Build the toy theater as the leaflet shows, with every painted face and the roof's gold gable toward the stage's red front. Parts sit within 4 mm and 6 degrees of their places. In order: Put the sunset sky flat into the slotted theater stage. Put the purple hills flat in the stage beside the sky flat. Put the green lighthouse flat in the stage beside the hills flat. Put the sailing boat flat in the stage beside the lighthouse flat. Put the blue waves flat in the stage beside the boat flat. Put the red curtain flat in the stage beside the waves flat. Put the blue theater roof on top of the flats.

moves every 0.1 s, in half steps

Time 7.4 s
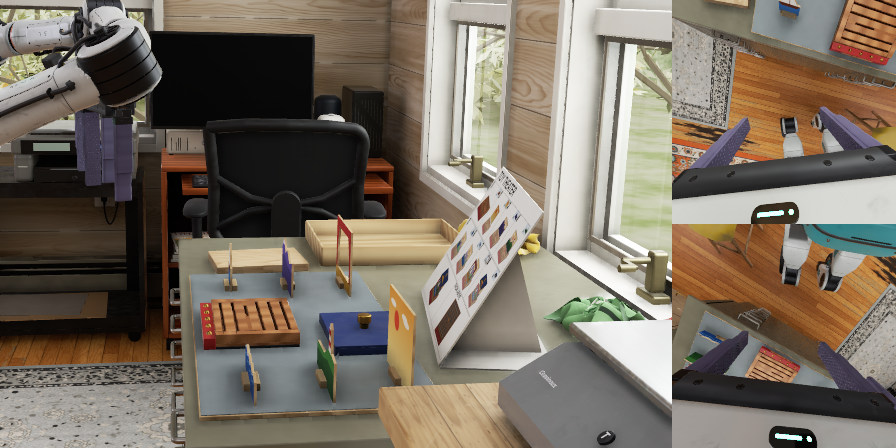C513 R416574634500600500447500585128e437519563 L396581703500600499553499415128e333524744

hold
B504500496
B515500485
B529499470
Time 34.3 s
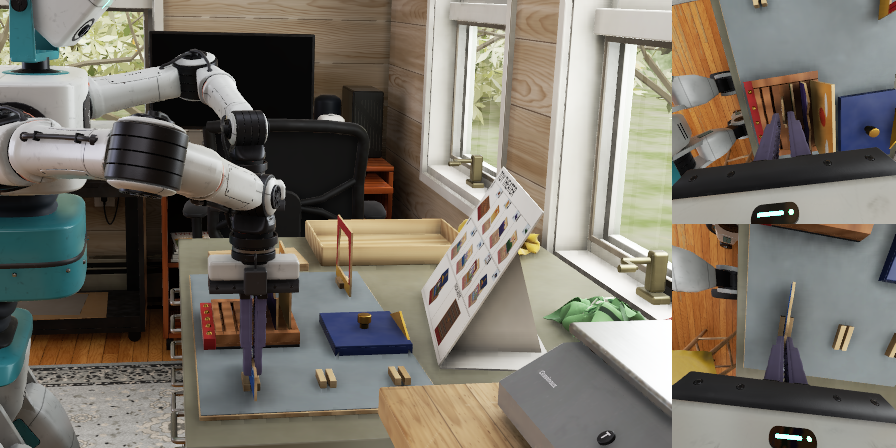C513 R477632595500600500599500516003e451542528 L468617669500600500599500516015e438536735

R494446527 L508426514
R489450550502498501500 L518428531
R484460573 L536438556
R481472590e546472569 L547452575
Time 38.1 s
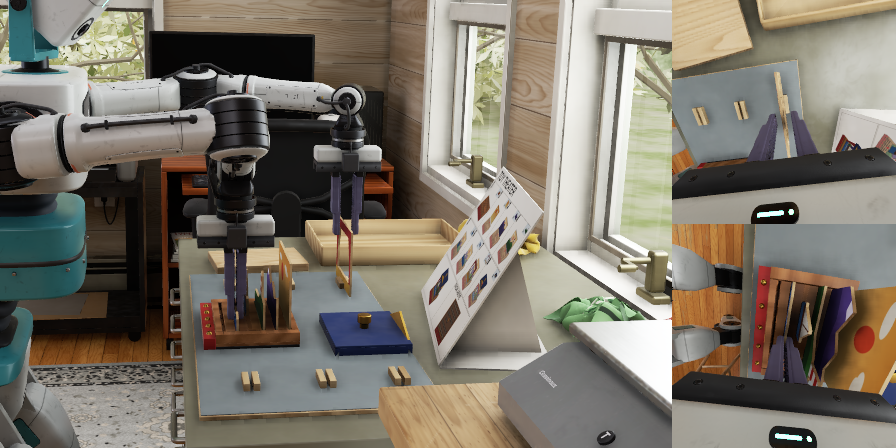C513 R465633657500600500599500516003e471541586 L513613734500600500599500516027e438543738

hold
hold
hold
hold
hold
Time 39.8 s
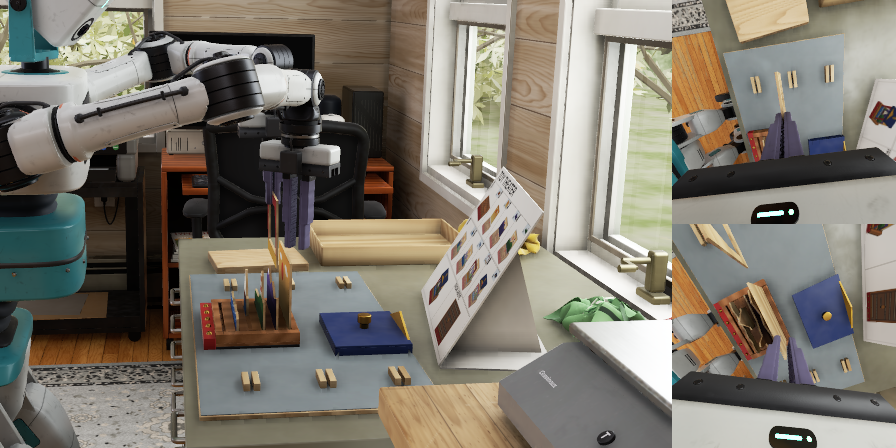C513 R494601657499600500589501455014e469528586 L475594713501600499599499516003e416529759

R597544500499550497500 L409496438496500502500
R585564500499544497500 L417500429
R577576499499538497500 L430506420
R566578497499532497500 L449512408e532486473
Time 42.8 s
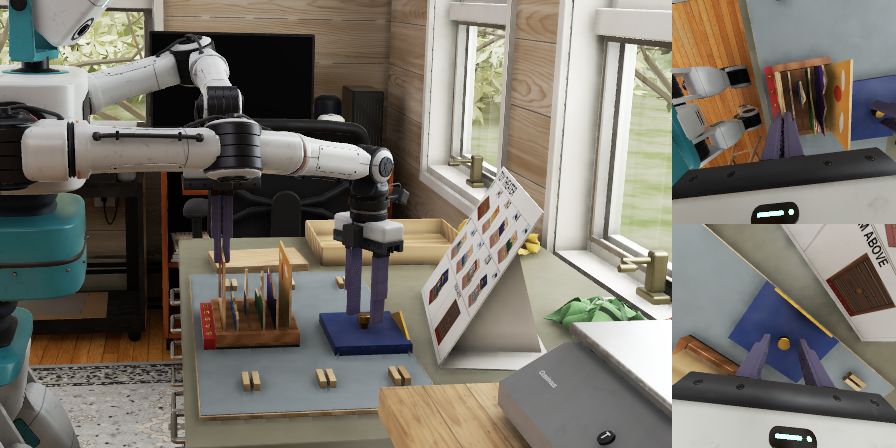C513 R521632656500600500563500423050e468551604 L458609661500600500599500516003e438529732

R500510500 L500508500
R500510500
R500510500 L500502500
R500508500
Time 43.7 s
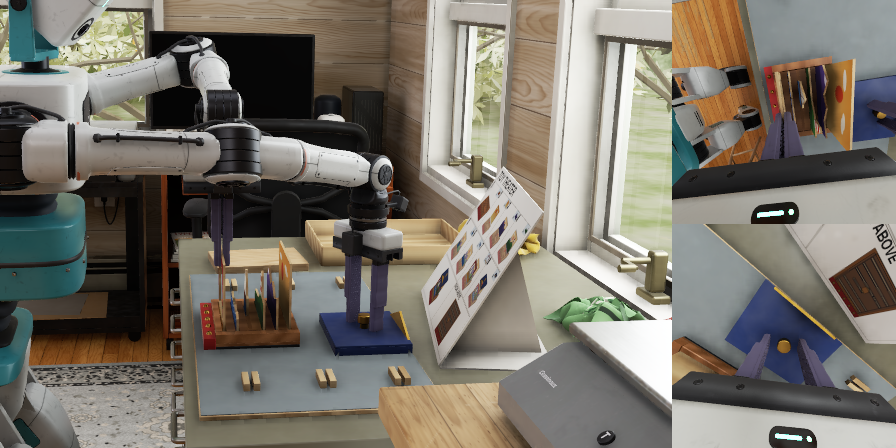C513 R521635656500600500563500423044e468553605 L458610661500600500599500516003e438529732

R500500500500500500460
R500500500500500500490
R500500500500500500490
R500500500500500500490
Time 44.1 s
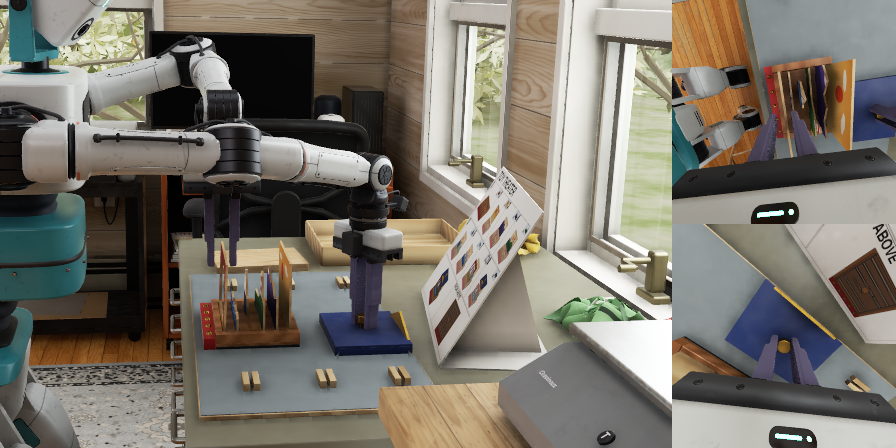C513 R521635656500600500563500423023e468553605 L458610661500600500599500516026e438529732

hold
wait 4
R500472500500498500500 L500472500
R500444500500494500500 L499446502
R499416502500488500500 L499438521
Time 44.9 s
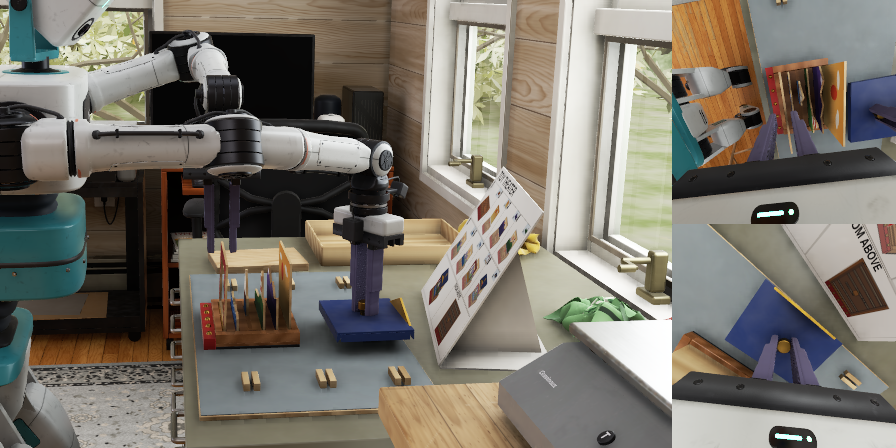C513 R521627656500600500566500425023e469550604 L458603661500600500599500516026e437526732

R496402502500482500500 L497444546e468472539
R493396503500476500500 L498458574e454482561
R491396504500470500500 L495472597e444498576
R486398508499460502500 L496488607e440512580
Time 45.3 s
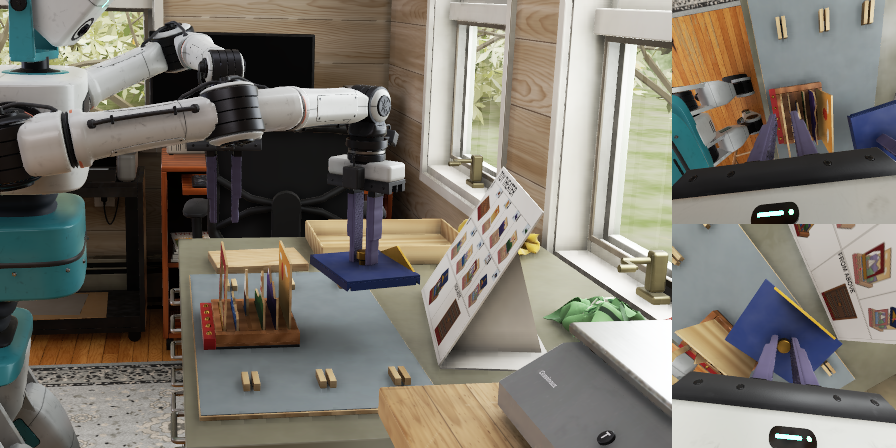C513 R519604657501600500580500440023e468538602 L458594679500600499599500516026e427523745

R478404512499448502500 L495500608e436518575
R468426513500436500500 L495508608e433522569
R463450514500430500500 L498510608
R461474513499428502500 L496512607
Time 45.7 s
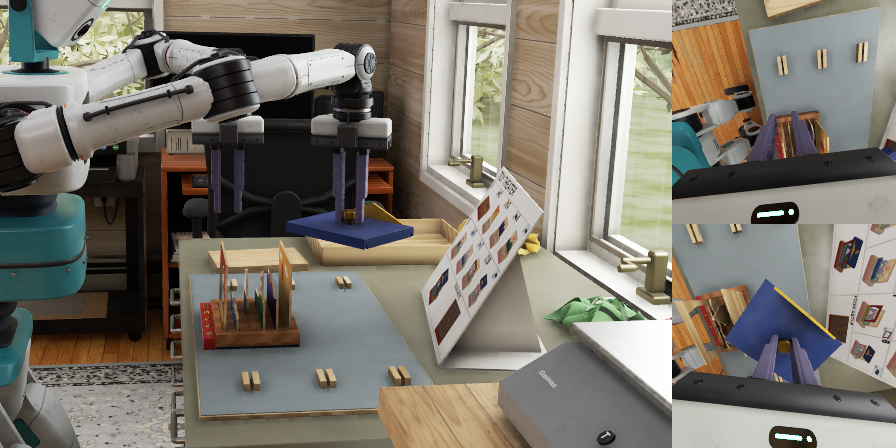C513 R512589660501600500599499486023e466529601 L457596703500600499599500515026e412528761

R461490513499426502500 L495512608
R459500512500424500500e502488482 L497510602
R457502508500426500500 L496508592
R459504505499426502500 L496506569
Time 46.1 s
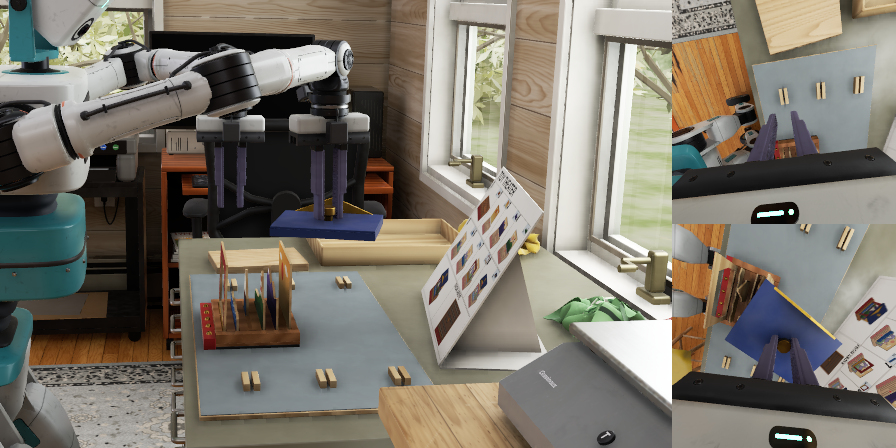C513 R503589663501600500590499543023e467527597 L456598725500600499599500516026e397535770

R459504505499426502500 L499504547
R460506503499426502500 L499502523
R458506502499426502500
R460508500499426502500
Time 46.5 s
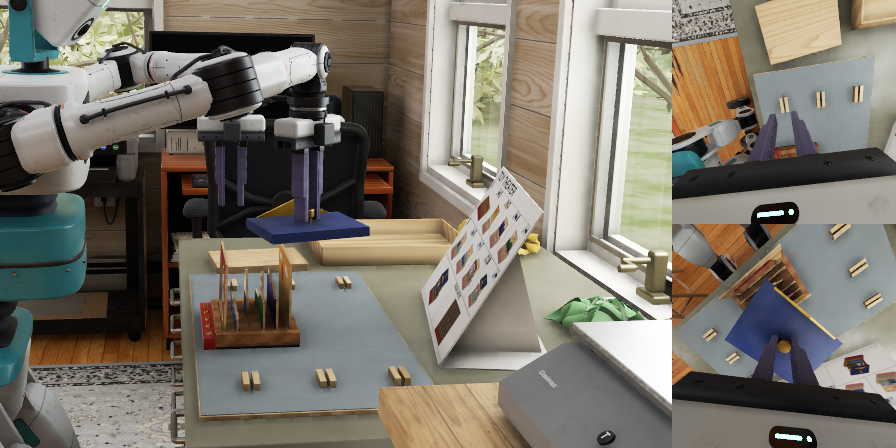C513 R495590663501600500558500581023e468527593 L456599729500600499599500516026e394536772

R461508501501426503500
R461510501501426503500
R461510501500426500500
R461512501500426500500
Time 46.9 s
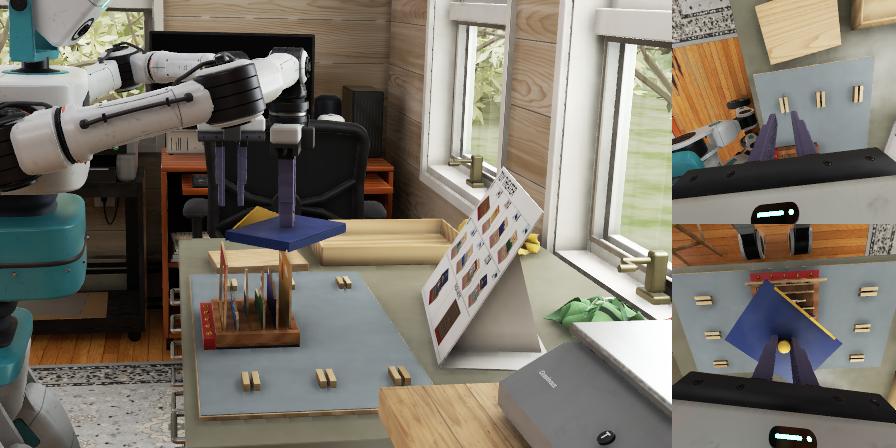C513 R485593664501600500497500600023e469529590 L456598729500600500599500516026e394536772

R461512501499426502500e502504494
R461514501499426502500
R458516502500430500500
R461518501500446500500
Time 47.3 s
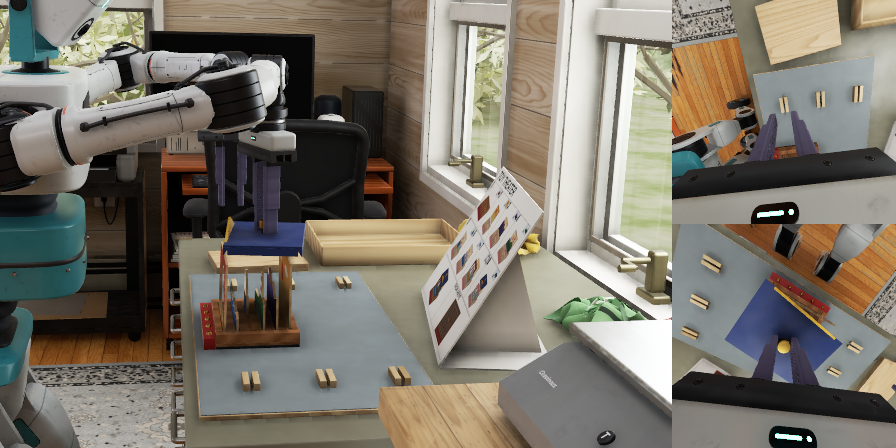C513 R476596664501600500446500584023e469531589 L456598729500600500599500516026e394536772

R467516500499468502500
R481508500499486502500
hold
hold
R500500500500500500500
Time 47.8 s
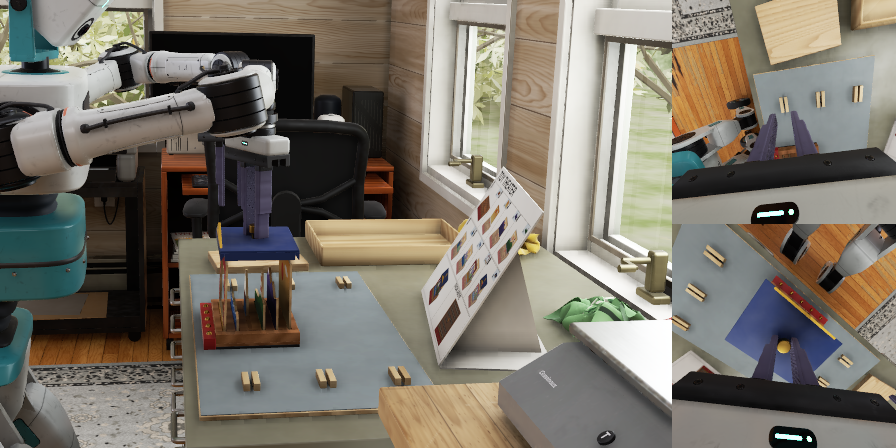C513 R473598664500600500437500578023e470533589 L456598729500600500599500516026e394536772

R498500499500498500500
R497500498
R498504499
R500508500
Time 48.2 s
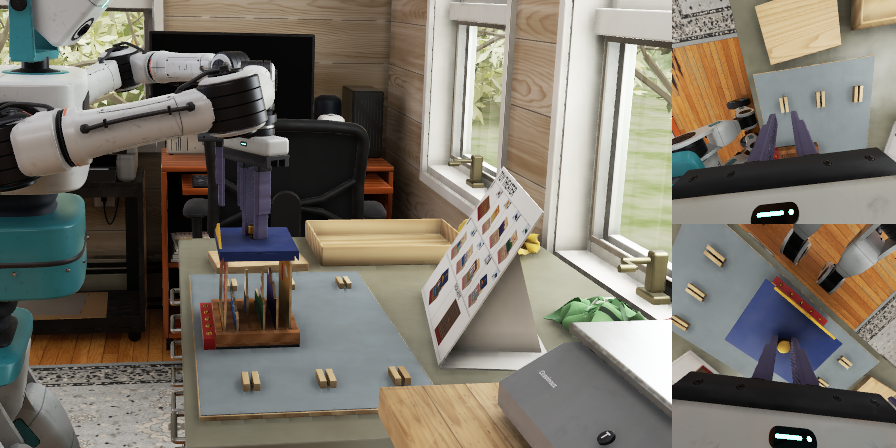C513 R472598664500600500437500577023e470533589 L456598729500600500599500516026e394536772

R500510500
R500510500
R498510499
R498510499
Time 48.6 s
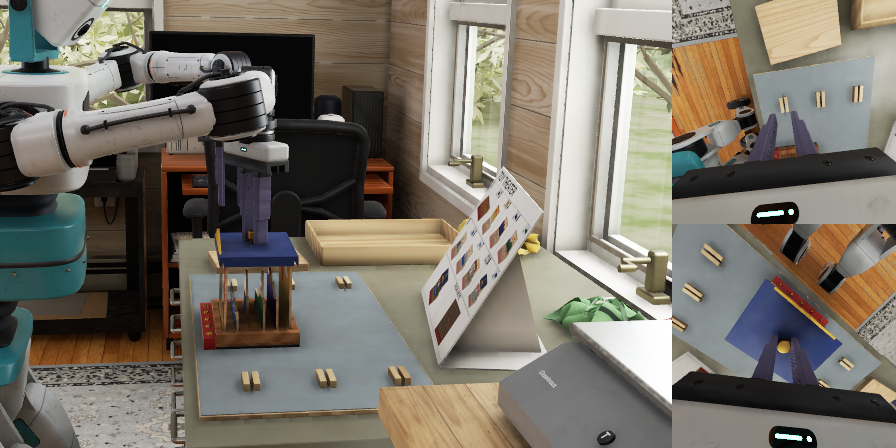C513 R472601664500600500437500577023e470534589 L456598729500600500599500516026e394536772

R498510499
R498510499
R498508499
R498508499
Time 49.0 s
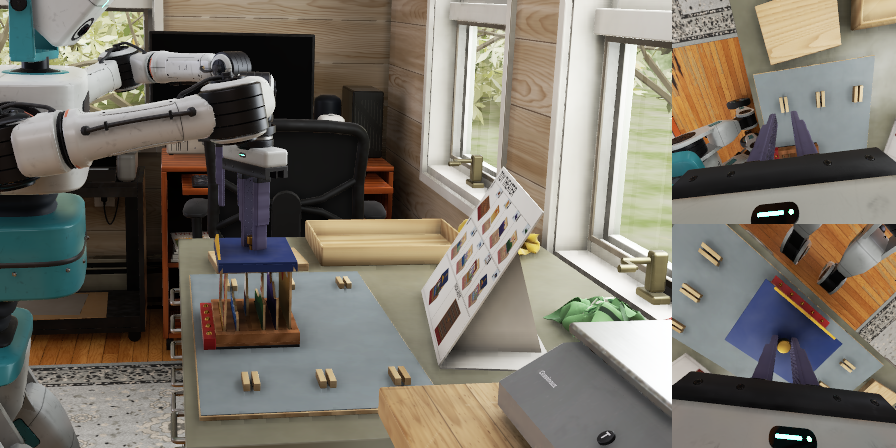C513 R472603663500600500437500577023e470535588 L456598729500600500599500516026e394536772

hold
hold
hold
R500500500
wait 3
R500500500500500500527
hold
hold
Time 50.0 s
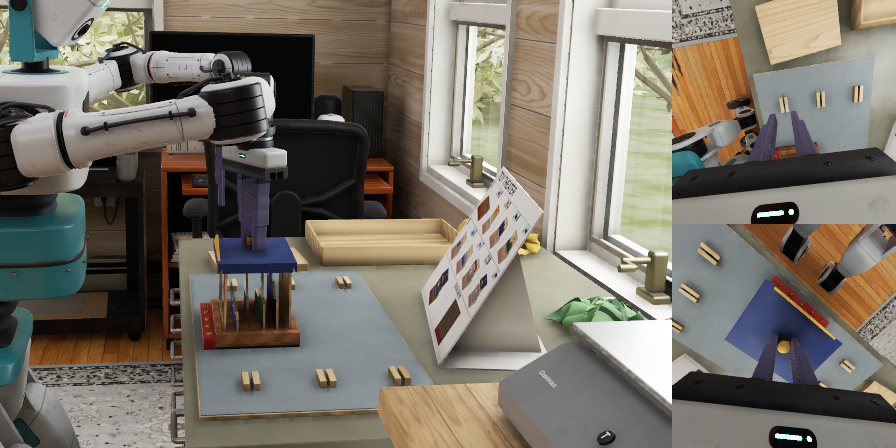C513 R472603663500600500437500577023e470535588 L456598729500600500599500516026e394536772

hold
hold
hold
R500494500
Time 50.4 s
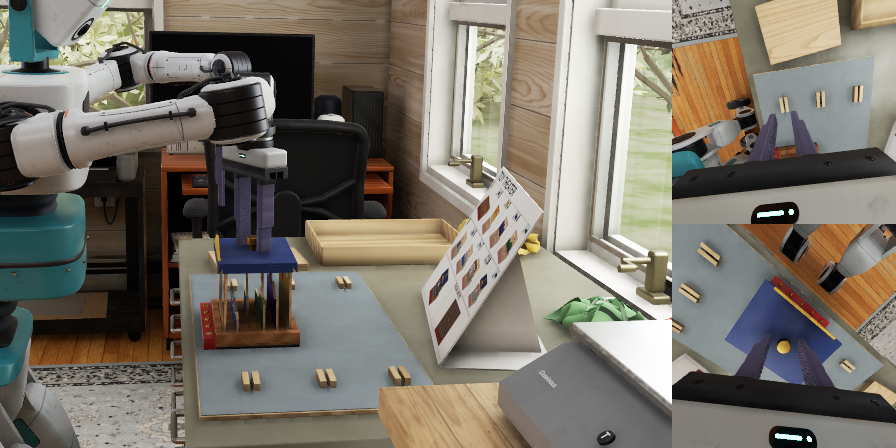C513 R472603663500600500437500577050e470535588 L456598729500600500599500516026e394536772

R500474500
R498456499
R498448489
R494448472
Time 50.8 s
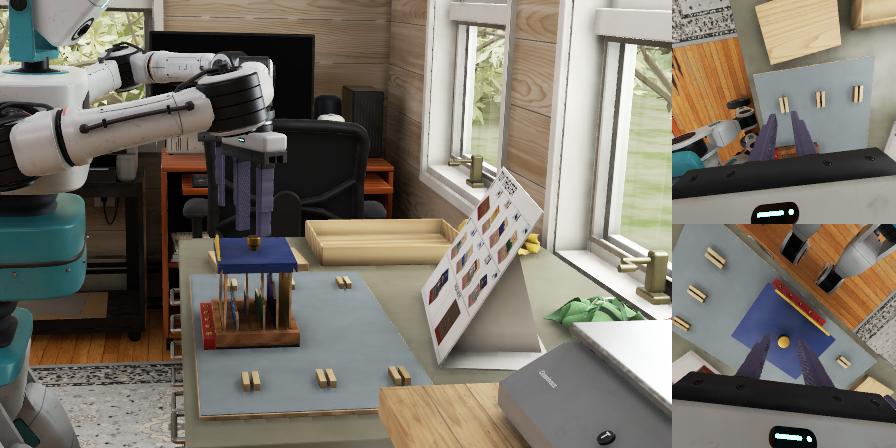C513 R472595663500600500437500577050e469531587 L456598729500600500599500516026e394536772

R490450441
R485454419
R485464412
R487474420
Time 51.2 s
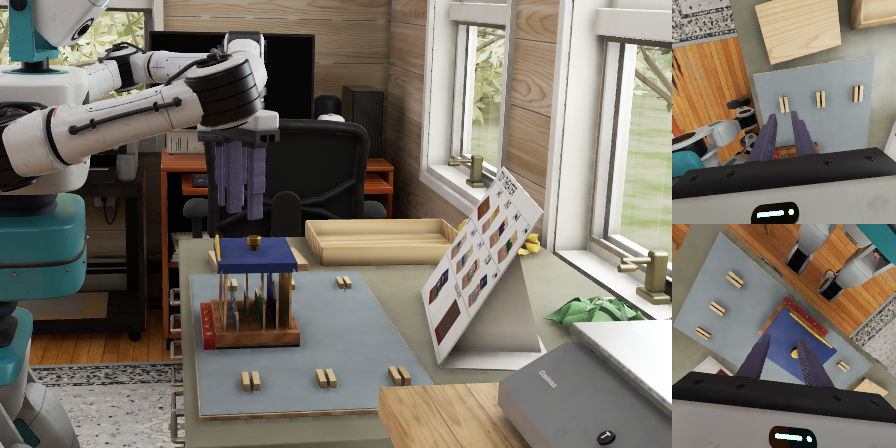C513 R469585647500600501437500577050e468527572 L456598729500600500599500516026e394536772

R489484439
R492490460e490492463
R497496482
hold
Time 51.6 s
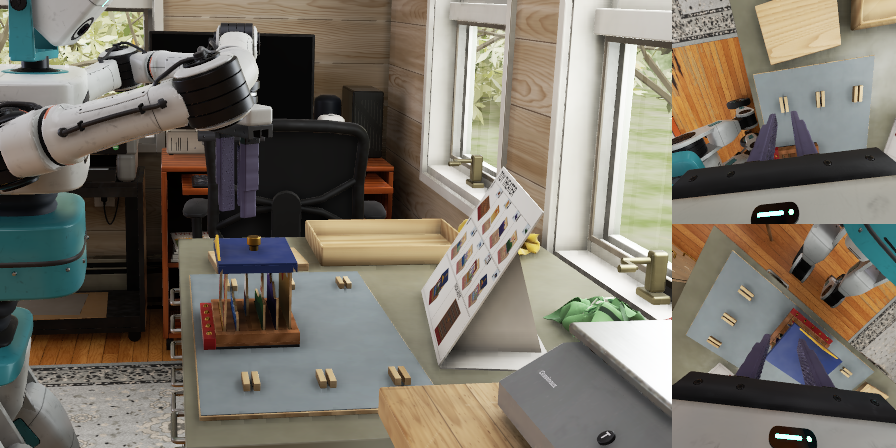C513 R467582638500600501437500577050e466526563 L456598729500600500599500516026e394536772

hold
hold
hold
hold
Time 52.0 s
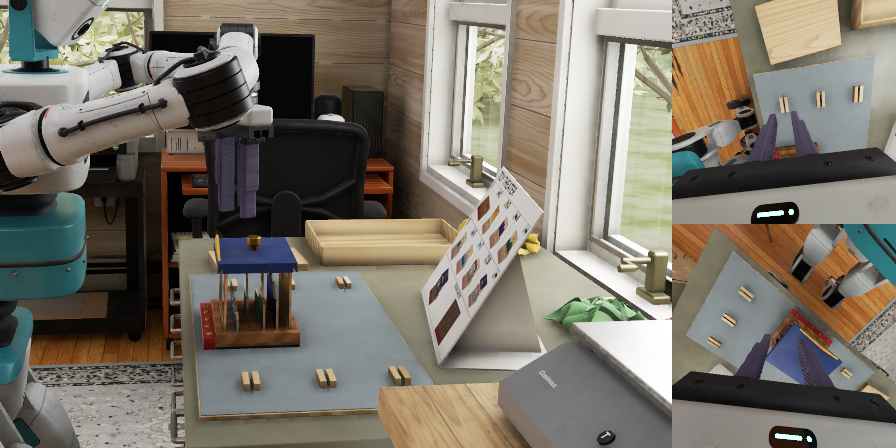C513 R467582638500600500437500577050e466526563 L456598729500600500599500516026e394536772

R500500500
hold
hold
hold
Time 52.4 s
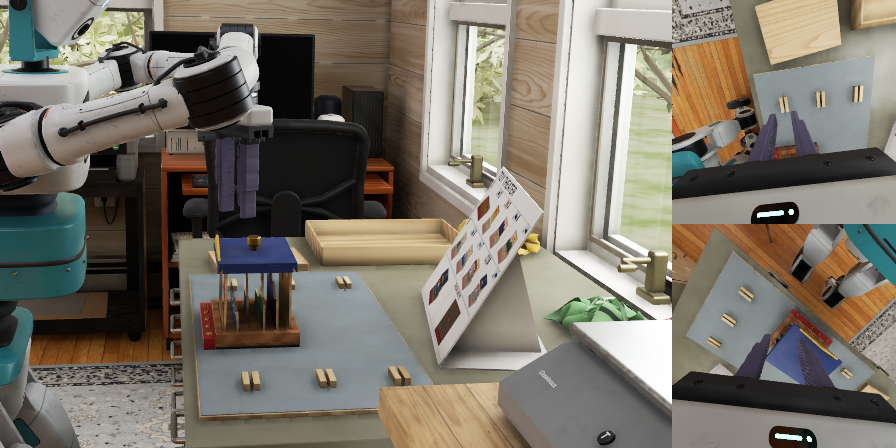C513 R467582638500600500437500577050e466526563 L456598729500600500599500516026e394536772

done
